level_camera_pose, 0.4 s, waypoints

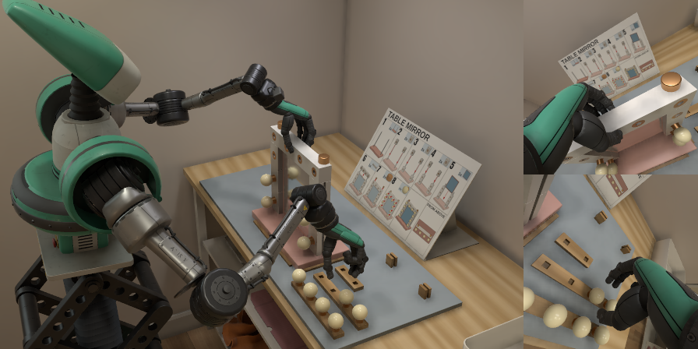R 171 914 1142, -5 94 -33, 92 17 35, 46, tips 15 16 124, 23 77 125, 6 77 125, -10 40 66, -21 39 59. L 83 726 1438, 8 98 -18, -91 0 -42, 30, tips 15 -24 125, 21 -69 125, 4 -70 125, -13 -70 122, -28 -70 109. Base. Camera 1026, -1 49 87, 100 2 0
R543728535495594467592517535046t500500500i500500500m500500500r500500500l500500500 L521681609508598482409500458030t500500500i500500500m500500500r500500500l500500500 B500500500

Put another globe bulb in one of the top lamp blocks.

R545735533492594466592521534046l500500499 L521681610508598482409500458015t502473491i499515496m500509497r500504499l501501500
